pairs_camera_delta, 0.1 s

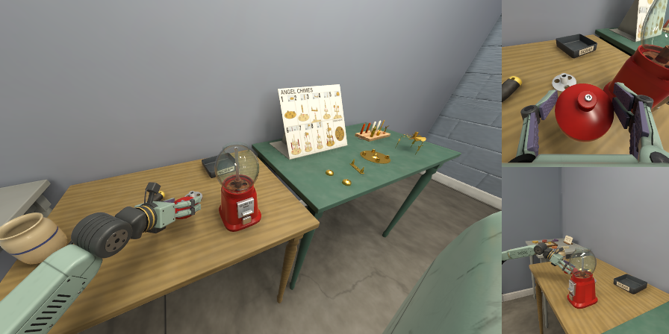R -224 119 564, 26 -5 97, 97 2 -25, 90. Base. Camera 523, 0 -84 -55

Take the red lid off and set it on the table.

position x=-12 y=+45 z=+21 rotation rx=-0.5 ry=-0.7 rz=+0.1 grip=-10
